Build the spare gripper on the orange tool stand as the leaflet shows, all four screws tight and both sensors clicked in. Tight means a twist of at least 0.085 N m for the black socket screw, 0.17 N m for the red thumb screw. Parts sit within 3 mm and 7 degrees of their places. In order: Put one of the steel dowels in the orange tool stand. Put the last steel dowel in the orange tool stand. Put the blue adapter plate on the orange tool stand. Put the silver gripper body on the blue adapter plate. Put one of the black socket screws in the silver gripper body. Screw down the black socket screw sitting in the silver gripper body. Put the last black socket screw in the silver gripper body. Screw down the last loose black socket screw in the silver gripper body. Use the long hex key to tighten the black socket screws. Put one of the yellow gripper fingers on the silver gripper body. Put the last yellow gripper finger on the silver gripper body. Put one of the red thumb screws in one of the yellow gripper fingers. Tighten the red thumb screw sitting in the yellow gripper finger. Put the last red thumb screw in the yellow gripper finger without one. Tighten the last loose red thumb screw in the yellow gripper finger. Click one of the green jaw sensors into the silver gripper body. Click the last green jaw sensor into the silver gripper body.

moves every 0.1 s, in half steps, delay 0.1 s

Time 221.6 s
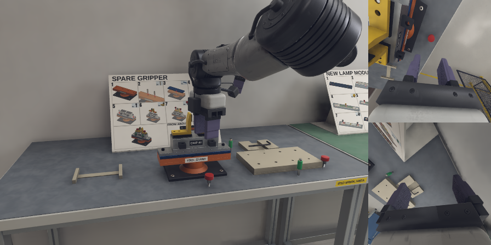C517 R552550532478597505520500598094e642511514 L512563421500600500548500412040e539498347

L500580500e506522523
L500574500e502520522
L500556498
L502540500
L500524500
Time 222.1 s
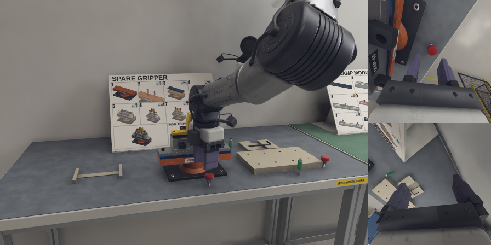C517 R551550533478597505520500598094e642511514 L512583421500600500548500412040e541504352

L500512500
hold
hold
hold
hold
hold
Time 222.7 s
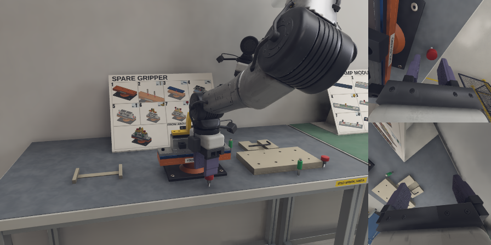C517 R552550532478597505520500598094e642511514 L513587421500600500548500412040e542505354

hold
L498504498
L496508496
L496514496
L496520496
L498520496
L500514498
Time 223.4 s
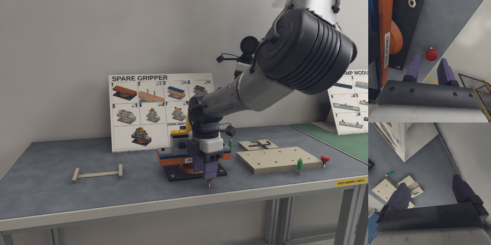C517 R552550532478597505520500598094e642511514 L512590420500600500548500412040e542506354

L500508500
hold
L500502500
L500500500500500500460
hold
hold
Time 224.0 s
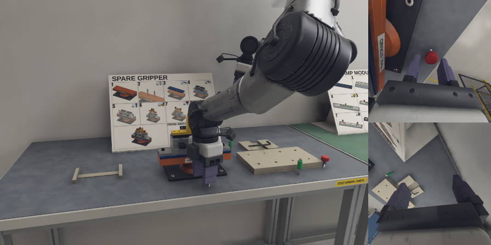C517 R552550532478597505520500598094e642511514 L512592420500600500548500412040e542506355

L500500500
hold
hold
hold
hold
L500496500
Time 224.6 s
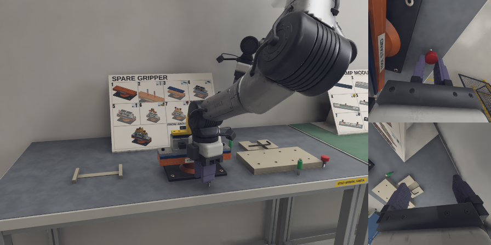C517 R552550532478597505520500598094e642511514 L512592420500600500548500412023e542506355

L500486496500498500500
L497468484500492500500
L492450473500484500500
L481430466500472500500
L472416474500462500500
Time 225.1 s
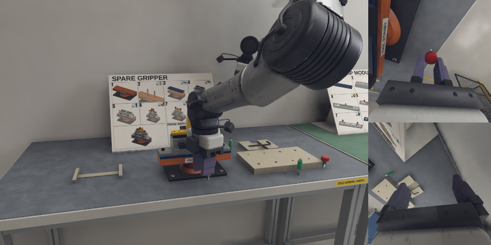C517 R552550532478597505520500598094e642511514 L511584416500600500555500417023e543503351

L464412501500458500500e483478483
L455416536500460500500
L450424572500464500500
L452436592500468500500
L458452595500474500500
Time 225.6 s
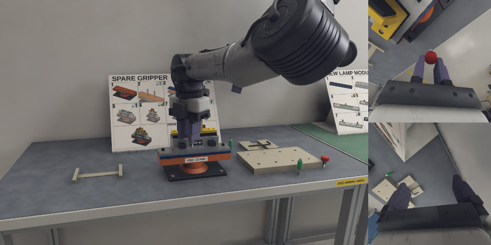C517 R551550532478597505520500598094e642511514 L500562424500600500581500441023e538501350

L463468585500478500500
L473486562500486500500
L485500539500492500500
L493508517
L498508506e494500505
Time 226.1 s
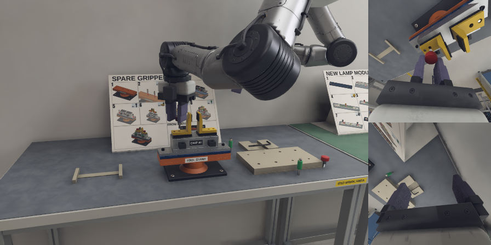C517 R552550532478597505520500598094e642511514 L492556441500600500589500454023e530510368

hold
hold
L500500500500500500500
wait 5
L502500500
L502502500
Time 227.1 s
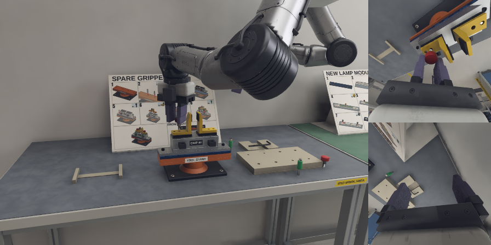C517 R552550532478597505520500598094e642511514 L492557441500600500589500454023e530510368

L502504498
L500506498
L500508500
L500508500
L500510500
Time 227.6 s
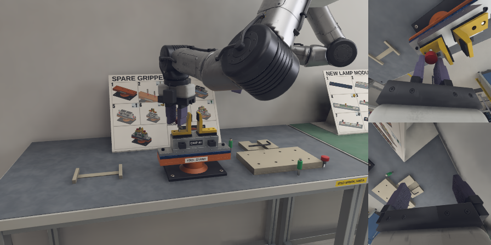C517 R552550532478597505520500598094e642511514 L492559441500600500589500454023e530510368

L500510500
L500508500
L500506500
hold
hold
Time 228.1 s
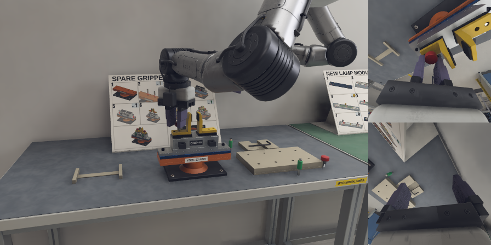C517 R551550532478597505520500598094e642511514 L492560441500600500589500454023e531511369

L498502504500536500500
L494502505500574500500
L493500507500590500500
L495500510500590500500e456470494
L497500510500590500500e456472498
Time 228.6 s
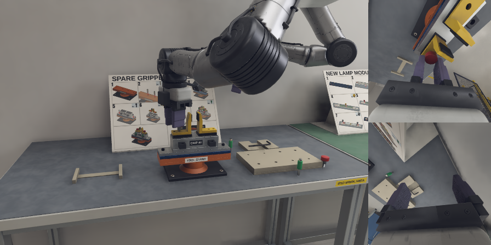C517 R551550533478597505520500598094e642511514 L491561442500600500554500416023e525507368

L497500512500590500500e462474501
L501500512500590500500e466476501
L503500510500590500500e466476503
L505500510500590500500
L505500508500584500515
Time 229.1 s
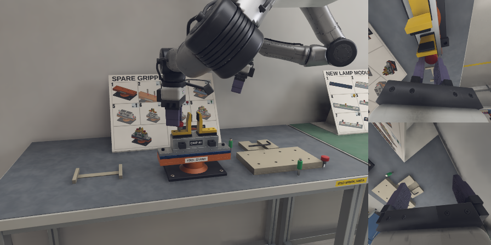C517 R551550533478597505520500598094e642511514 L490561445500600500474500404023e514500368

L506500504500556498506
L504500500500518498500
L499498494500462500500
L495498492500414502500
L497500488500390500500
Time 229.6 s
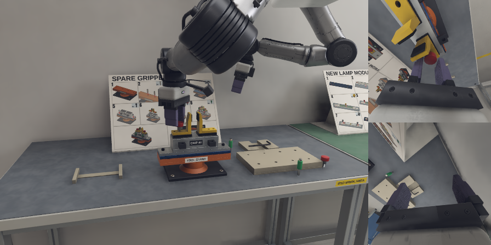C517 R551550533478597505520500598094e642511514 L491560445500600500462500407029e512498368

L501500486500388500500e539526495
L503500486500388500500e541526495
L505500488500388500500e546528500
L507502489500386500500e550532504
L509502491500394502471e550530506
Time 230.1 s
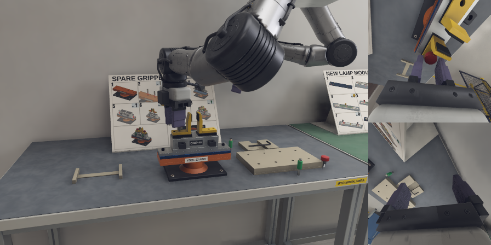C517 R552550532478597505520500598094e642511514 L491560442500600500561500421029e523506368

L506500495500430500500
L502500498500476500500
L496500504500538500500
L491500507500588500500
L491500509500610500500
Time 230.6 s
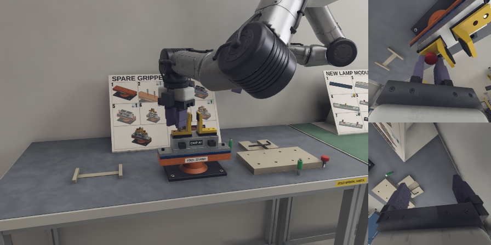C517 R551550532478597505520500598094e642511514 L492561442500600500576500435024e529509368

L493500511500612500500e446466495
L497500512500612500500e448466500
L499500512500612500500e454470502
L503500512500614500500e459472505
L505500512500606500515e463474505
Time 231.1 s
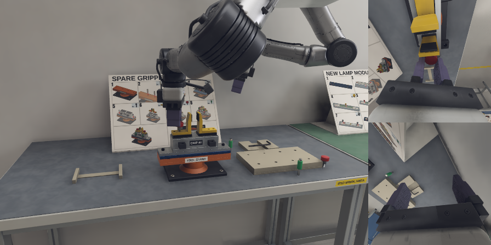C517 R551550533478597505520500598094e642511514 L491561445500600500482500402023e515501368

L503500506500570500506
L502500502500524500500
L499500494500462500500
L497498490500414500500
L497500488500390500500
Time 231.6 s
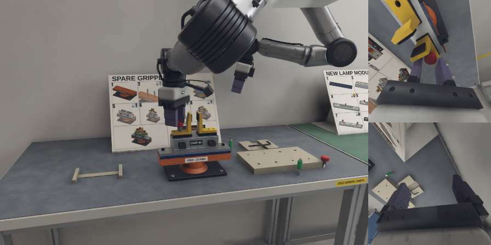C517 R551550532478597505520500598094e642511514 L491561445500600500462500408029e512498368

L499500488500386500500
L503500486500388500500e542526498
L505500486500388500500e542526498
L507500489498386502500e548530502
L511502491500394500471e550530506
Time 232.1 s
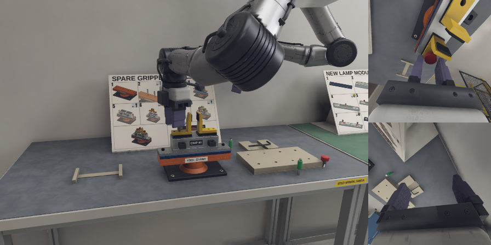C517 R551550532478597505520500598094e642511514 L491560442500600500561500421029e523506367

L508500495500432500500
L502500498500478500500
L494500503500538502500
L491500507500586500500
L493500509500608500500
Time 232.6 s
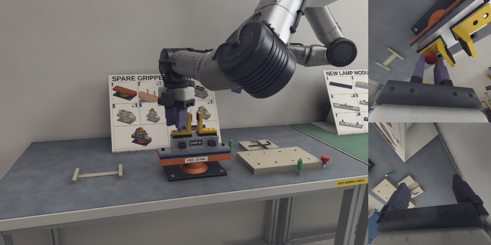C517 R551550532478597505520500598094e642511514 L492560442500600500576500435023e528509368

L495500512500612500500e448466498
L497500514500614500500e448466500
L499500514500614500500e454470502
L503500512500612500500e459472505
L505500510500606500514e463474505
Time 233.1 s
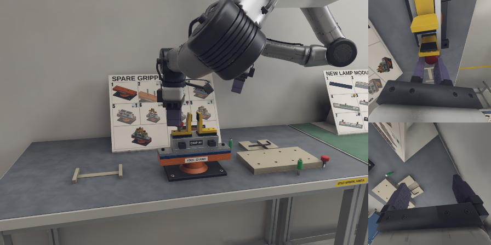C517 R551550533478597505520500598094e642511514 L491561445500600500482500402023e515501368

L503500506500572500506e476482504
L502500500500522500500
L499500494500462500500
L497500488500414500500
L497502488500390500500
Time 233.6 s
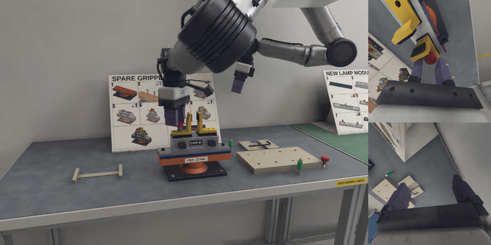C517 R551550532478597505520500598094e642511514 L491561445500600500461500408029e511498368

L499500488500386500500e540528497
L503500488500386500500e540526497
L505500486500388500500
L507502489500388500500
L509500491500394500471
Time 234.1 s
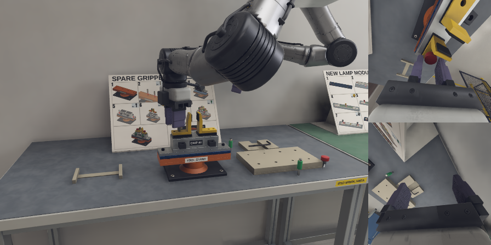C517 R551550532478597505520500598094e642511514 L491561442500600500561500421029e523506367

L506500495498430500500
L502500498498476500500
L496500504500538502500
L493500507500588502500e455470490
L493500509500610500500
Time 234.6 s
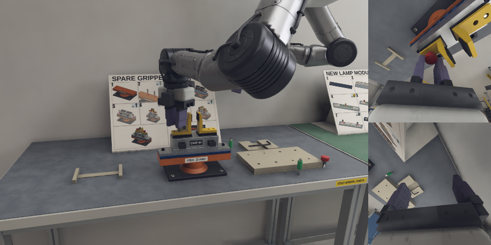C517 R551550532478597505520500598094e642511514 L492561442500600500576500435023e529510368

L495500512500612500500
L497500512500612500500
L499500514500612498500
L503500512500612498500e455470504
L505500510500606500500e459470505
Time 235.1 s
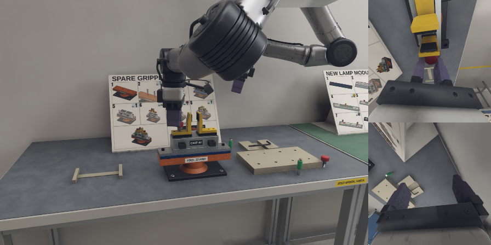C517 R551550533478597505520500598094e642511514 L491561445500600500482500402023e516501368

L503500506500566500500
L502500500500524500500
hold
L500500498
L500500498500500500514
L500500498500504500506
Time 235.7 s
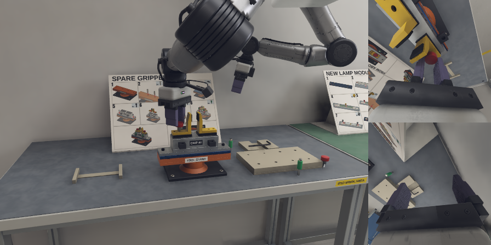C517 R551550533478597505520500598094e642511514 L491561446500600500444500417023e510497369

L500500498500498500500
L499500494500458500500
L497500490500412500500
L499500488500390500500
L499500488500388500500e539526495
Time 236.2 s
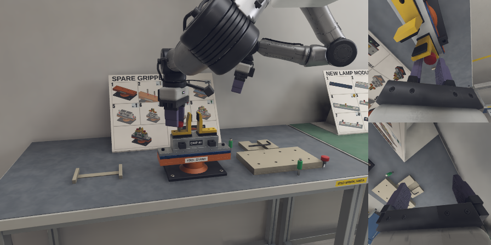C517 R551550532478597505520500598094e642511514 L491561445500600500472500404029e514500368

L501500486500388500500e538526497
L503500486500388500500e544528498
L509500489500388500500e550532502
L509500491500394500471e550530506
L506500495500430500500e534520505
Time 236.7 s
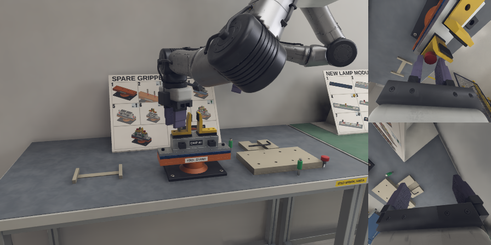C517 R552550532478597505520500598094e642511514 L492561442500600500569500428029e525507368

L502500498500476502500
L496500504500538502500
L491500507500588500500
L493500509500610498500
L495500512500614500500e446466497
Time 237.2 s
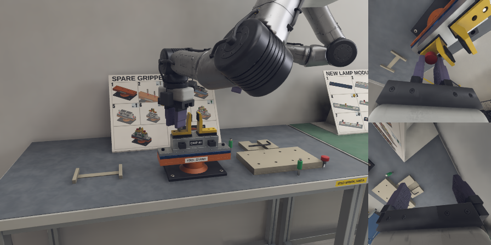C517 R551550532478597505520500598094e642511514 L491561442500600500569501428023e526508368

L497500514500612500500e448466502
L501500512498612500500
L503500512500614500500
L505500510498606500515
L505500506498570500507
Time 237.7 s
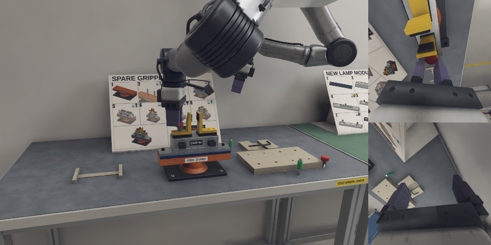C517 R551550533478597505520500598094e642511514 L491561445500600501471501404023e513499368

L502500500500524500500
L499500494500462500500
L497500488500412500500e526518496
L499500488500390500500e535524495
L499500488500388500500e538528497
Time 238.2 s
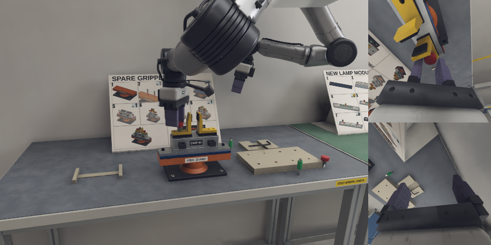C517 R552550532478597505520500598094e642511514 L491561445500600500472500404030e513499368

L501500488500388500500e544530498
L505500488500386500500e546530500
L507502489500388500500
L509502489500394500470
L506500495500430500500
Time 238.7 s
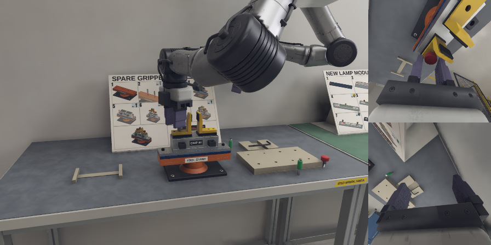C517 R551550532478597505520500598094e642511514 L491561442500600500569500428030e525507368

L502500498500478500500
L496500504500538500500
L491500507500586500500e454472492
L493500509500610500500e446466493
L495500512500614500500e450466498
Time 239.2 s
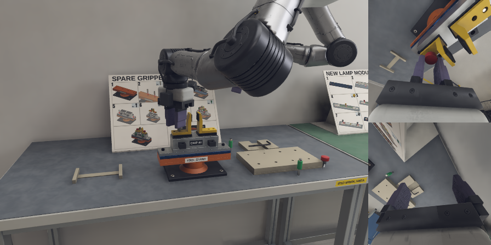C517 R551550532478597505520500598094e642511514 L491561442500600500569500428023e525507368

L497500514500614500500e454468502
L499500514500612500500e455470504
L503500512500612500500e459472505
L505500510500606500514e463474505
L505500506500570500506
